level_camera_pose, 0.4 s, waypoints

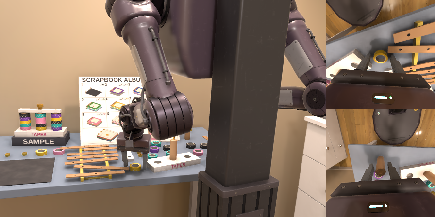R 242 407 1106, 0 100 0, -92 0 -38, 41. L -82 455 1048, 4 97 26, -99 0 14, 58. Base. Camera 472, 1 23 97, 100 -4 0
R561602527500600500408500462041 L479614512504597526401500514058 B500500500

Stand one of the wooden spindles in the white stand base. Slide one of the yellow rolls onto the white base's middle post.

R560602526500600500408500462001 L479614512504596526401500514037
